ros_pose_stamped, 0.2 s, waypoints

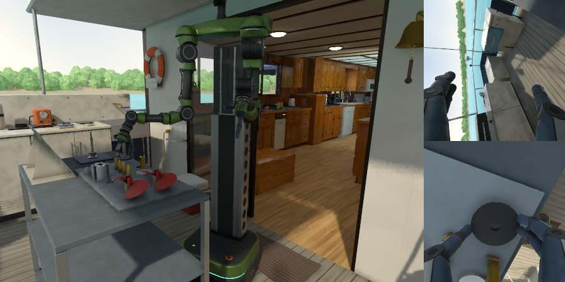R 426 -443 59, -1 0 -100, -100 -6 1, 75, tips 0 -47 145, 12 46 147, -12 45 146. L 495 313 331, 91 20 -37, -36 -8 -93, 126, tips 0 75 145, 12 -74 147, -12 -74 147. Base. Camera 1489 743 456, -86 -47 -20, -48 87 0
right_pose: {position: {x: 0.4264, y: -0.4430, z: 0.0588}, orientation: {x: 0.728, y: -0.685, z: -0.003, w: 0.003}}
right_gripper: {position: 0.0751}
right_thumb: {thumb_x: 0.0000, thumb_y: -0.0466, thumb_z: 0.1454}
right_index: {index_x: 0.0115, index_y: 0.0458, index_z: 0.1465}
right_middle: {middle_x: -0.0115, middle_y: 0.0454, middle_z: 0.1464}
left_pose: {position: {x: 0.4953, y: 0.3129, z: 0.3314}, orientation: {x: -0.645, y: 0.518, z: -0.351, w: 0.439}}
left_gripper: {position: 0.1261}
left_thumb: {thumb_x: 0.0000, thumb_y: 0.0752, thumb_z: 0.1454}
left_index: {index_x: 0.0115, index_y: -0.0740, index_z: 0.1466}
left_middle: {middle_x: -0.0115, middle_y: -0.0740, middle_z: 0.1466}
base: {forward: 0.0000, left: 0.0000, turn_left: 0.000}

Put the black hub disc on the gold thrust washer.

right_pose: {position: {x: 0.4278, y: -0.5069, z: 0.1245}, orientation: {x: 0.729, y: -0.685, z: 0.001, w: 0.010}}
right_gripper: {position: 0.0603}
right_thumb: {thumb_x: 0.0000, thumb_y: -0.0365, thumb_z: 0.1452}
right_index: {index_x: 0.0115, index_y: 0.0379, index_z: 0.1465}
right_middle: {middle_x: -0.0115, middle_y: 0.0374, middle_z: 0.1463}
left_pose: {position: {x: 0.4956, y: 0.3132, z: 0.3312}, orientation: {x: -0.645, y: 0.518, z: -0.351, w: 0.439}}
left_index: {index_x: 0.0115, index_y: -0.0741, index_z: 0.1465}
left_middle: {middle_x: -0.0115, middle_y: -0.0741, middle_z: 0.1465}
base: {forward: 0.0001, left: 0.0005, turn_left: 0.000}
